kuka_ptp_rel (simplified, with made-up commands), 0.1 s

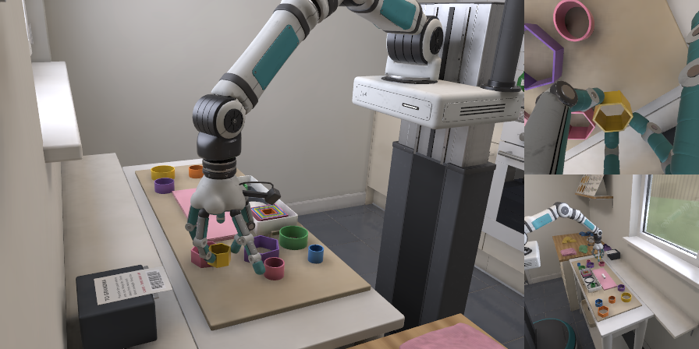R joints -21 63 68 0 49 22, 684 239 78, 0 1 -100, 100 -3 0, 40, tips 0 -27 147, 109 -35 133, 17 23 147, -17 23 147, -107 -35 134. Torso joints 776. Base. Camera 931 947 496, -40 -85 -34, -91 41 2

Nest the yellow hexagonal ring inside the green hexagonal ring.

PTP_REL {A1 1.27, A2 -2.69, A3 4.57, A4 0.19, A5 -2.04, A6 2.62}
GRIP(25.7)
